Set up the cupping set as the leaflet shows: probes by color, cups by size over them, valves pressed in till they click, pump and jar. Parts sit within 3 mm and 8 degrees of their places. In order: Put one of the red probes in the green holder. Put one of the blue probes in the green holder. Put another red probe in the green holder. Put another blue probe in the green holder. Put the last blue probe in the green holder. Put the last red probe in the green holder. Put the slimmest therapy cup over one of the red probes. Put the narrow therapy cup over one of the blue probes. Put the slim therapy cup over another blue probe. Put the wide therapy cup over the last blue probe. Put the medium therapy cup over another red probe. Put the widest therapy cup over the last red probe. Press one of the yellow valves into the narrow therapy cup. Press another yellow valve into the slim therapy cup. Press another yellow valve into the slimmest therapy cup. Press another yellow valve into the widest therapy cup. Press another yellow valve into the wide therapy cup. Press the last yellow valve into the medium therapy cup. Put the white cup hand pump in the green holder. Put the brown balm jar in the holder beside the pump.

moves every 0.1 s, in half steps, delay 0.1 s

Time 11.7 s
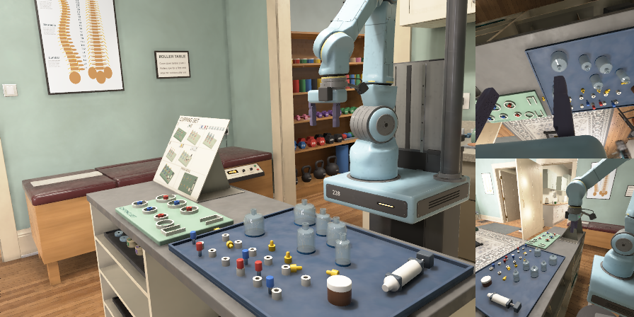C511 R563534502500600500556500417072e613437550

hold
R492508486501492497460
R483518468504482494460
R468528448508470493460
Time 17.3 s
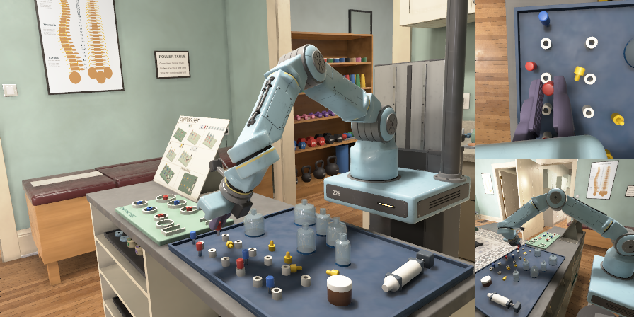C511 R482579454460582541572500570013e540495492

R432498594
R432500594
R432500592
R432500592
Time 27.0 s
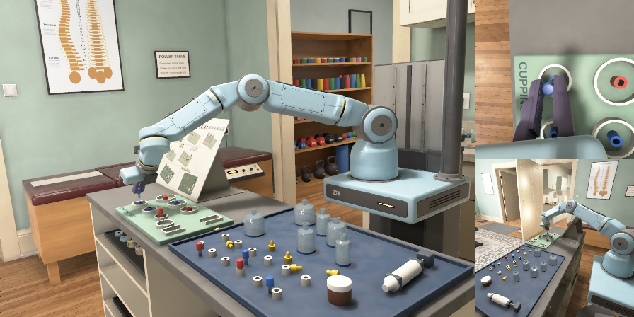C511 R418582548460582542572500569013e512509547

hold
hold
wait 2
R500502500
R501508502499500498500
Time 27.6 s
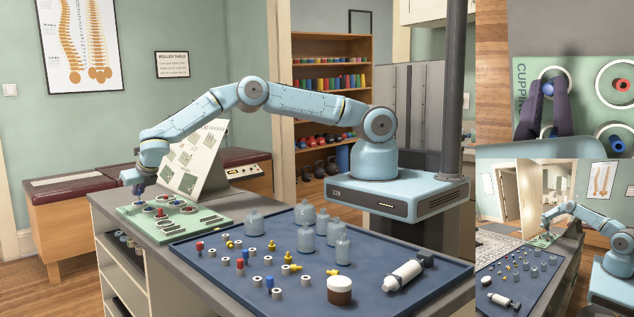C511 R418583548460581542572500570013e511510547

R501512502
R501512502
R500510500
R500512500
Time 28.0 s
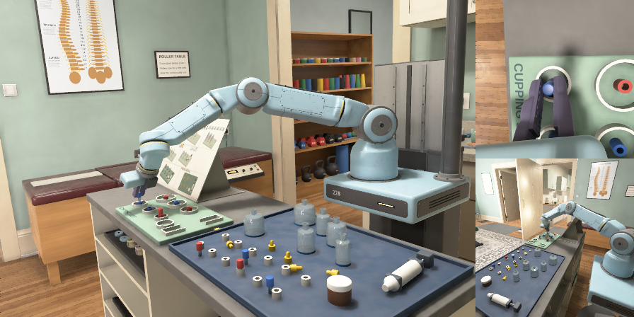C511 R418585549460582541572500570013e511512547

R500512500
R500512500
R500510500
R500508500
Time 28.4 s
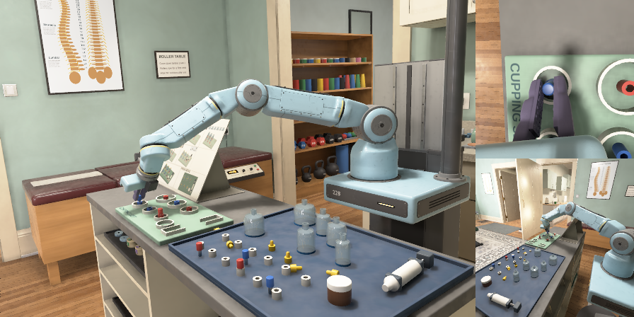C511 R418588548460582542572499570013e511513547

hold
hold
R500502500500500500510
R500502500500500500508
hold
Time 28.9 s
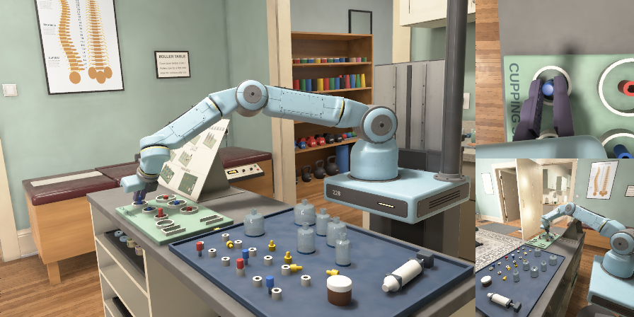C511 R418588548460582542572500569016e510513547

hold
hold
R501496502
R503488503
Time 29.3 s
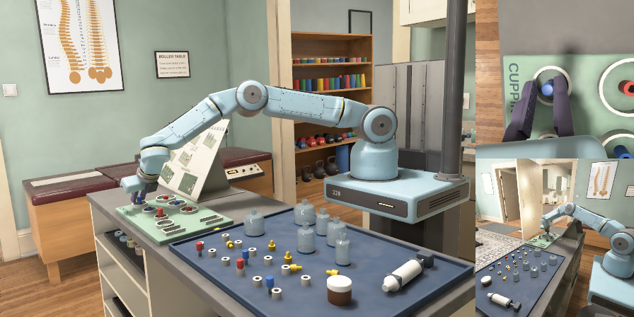C511 R418588548460582542572500570021e510514547

R504470500
R510460487
R528470452
R548484420
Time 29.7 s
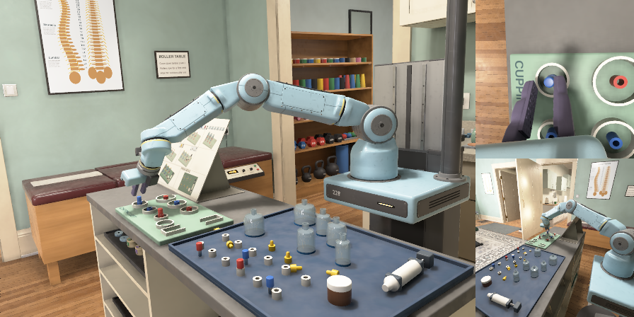C511 R419582547460582541572500569021e512509547

R560494403e521458455
R563498399
R563500399
R564500397
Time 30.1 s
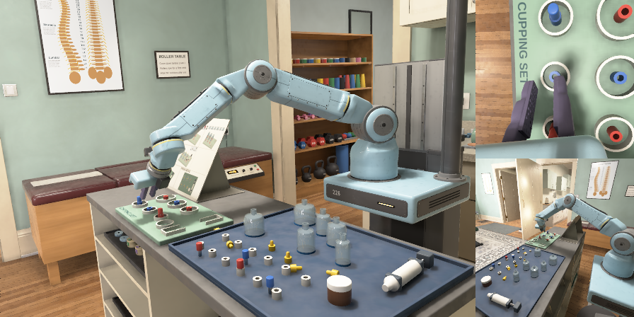C511 R432581526460582541572500570021e516500537

R563500399
R562500397
R562500397
R562500397e523498445
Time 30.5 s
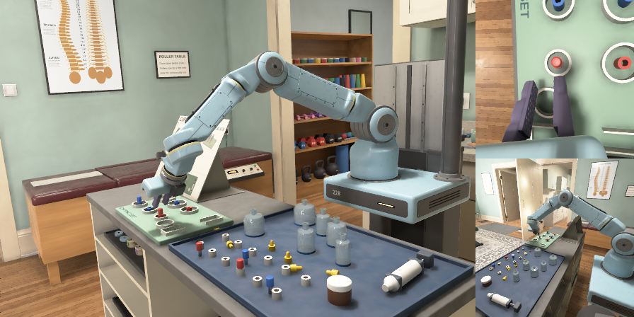C511 R445581503460582541572500570021e522495523

R562500397
R561502400
R562500397
R563500399
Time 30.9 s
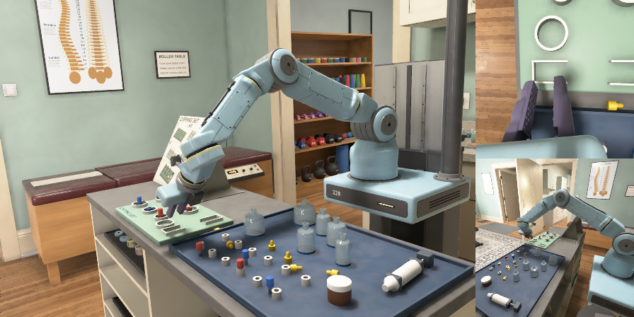C511 R461581478460582541572500570021e529496507

R562500397
R560500403
R554502409e528526448
R547500423
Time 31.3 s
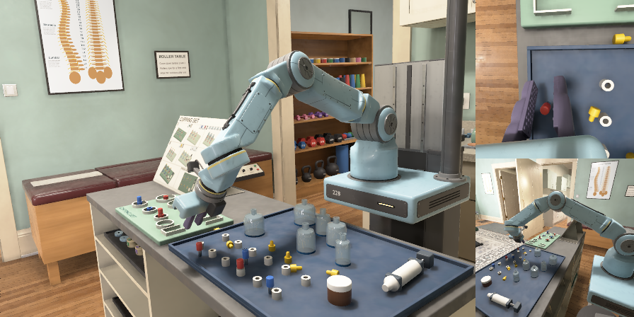C511 R473581456460582541572500570021e536500493

R535500443
R524500462
R510500483
hold
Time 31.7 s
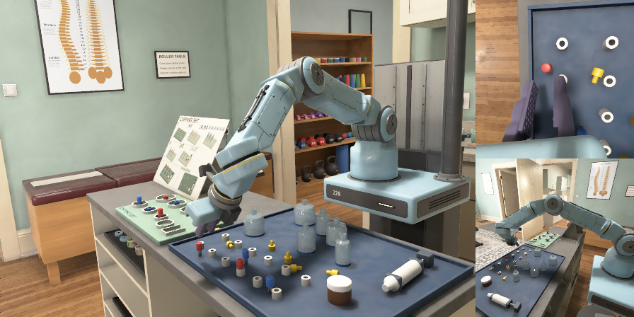C511 R479581447460582541572500570021e540503488

hold
R493510505
R488520507
R481530512
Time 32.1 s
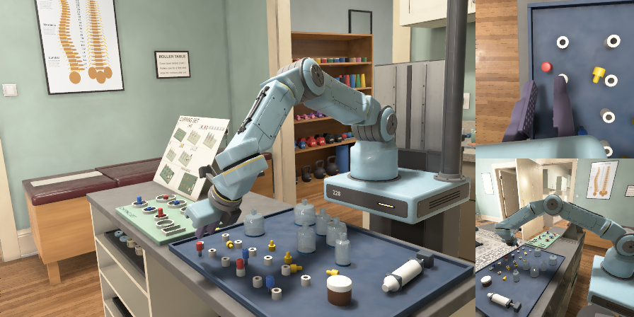C511 R478583448460582541572500570021e539504488

R480534515
R484530513
R489522509
R491512506
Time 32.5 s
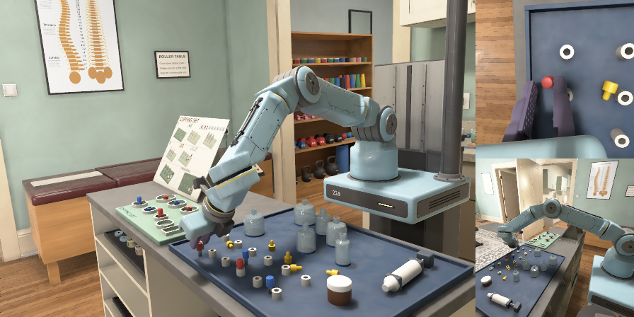C511 R474589451460582541572500570021e537508488

R494508502500500500491
R498504501
hold
hold
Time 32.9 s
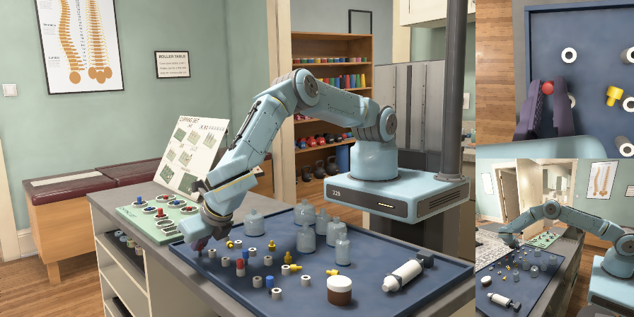C511 R473590451460582541572500570013e536509488

R498496501500500500497
R497482508
R493466520500500500496
R483458550500498500509
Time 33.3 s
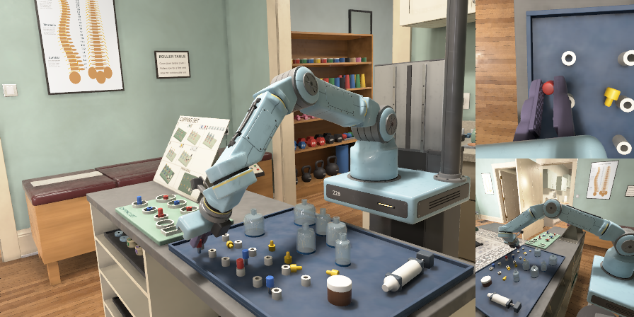C511 R473586453460582541572500570013e536506490

R473460578e482438563
R467474600500496500500e474442575
R462490608500494500500
R462498610
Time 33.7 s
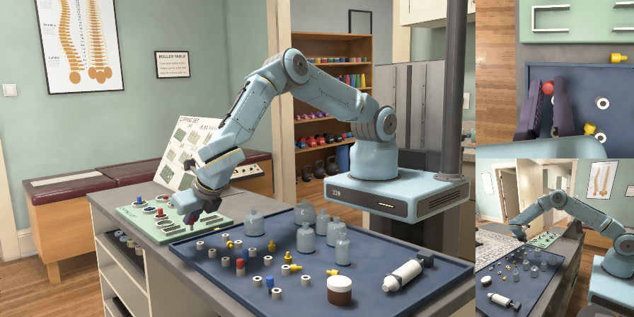C511 R466581473459582540569500572013e531494505

R461498613500496500500
R461500613500494500500
R461500613500494500500e481476577
R461500613500494500500
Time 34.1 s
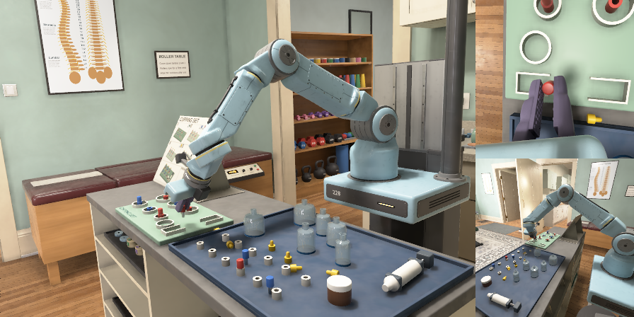C511 R458580498457582539567500575013e527487520

R461500613
R461500611500496500500
R461500613500494500500
R461500613500494500500
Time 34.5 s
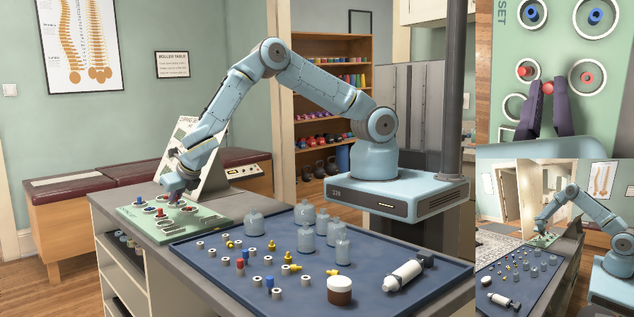C511 R450581519456582537564500577013e525485531

R462500610500494500500e489500575
R461500613500494500500
R462500610
R464500599498496501500
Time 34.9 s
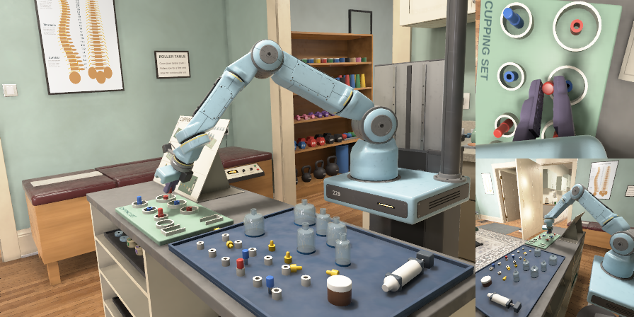C511 R442580544455582535561499579013e523485547

R469502584498496501500
R479510560500496500500
R488514535
R495510515
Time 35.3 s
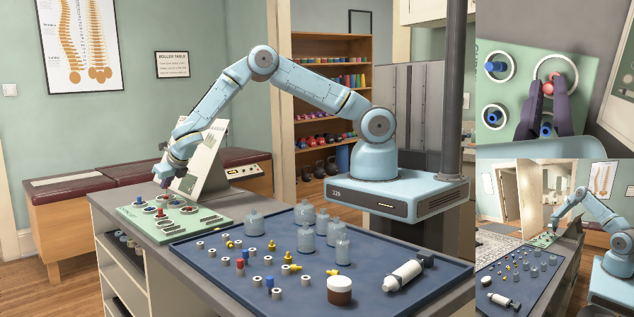C511 R437582560454582534559500581013e521488559

R498504505
hold
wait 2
R499502498
R499506498
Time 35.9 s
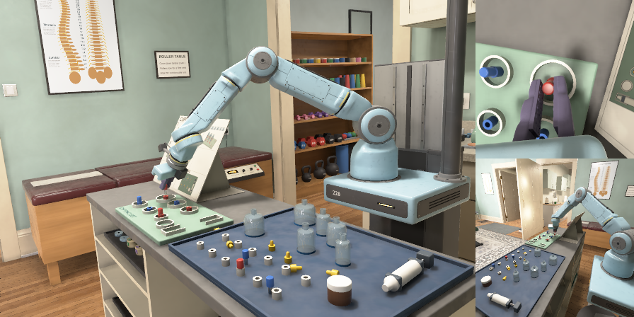C511 R436583561454582534559500581013e521488559

R497510499
R497512499
R499512498
R500510500
